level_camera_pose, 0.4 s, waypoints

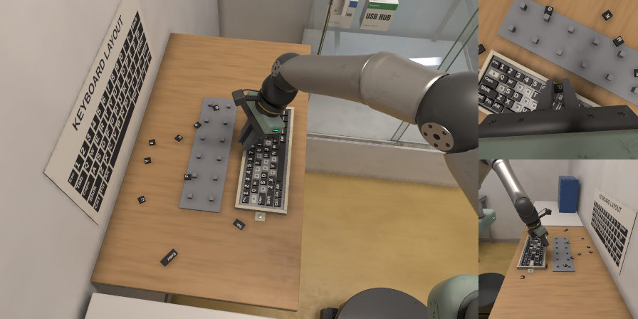R 8 749 475, -41 89 -19, -41 0 91, 15. Base. Camera 1652, -1 87 49, 100 1 0
R502687369459589481459500591015 B500500500

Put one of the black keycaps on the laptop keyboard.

R506687373468589468430500571000
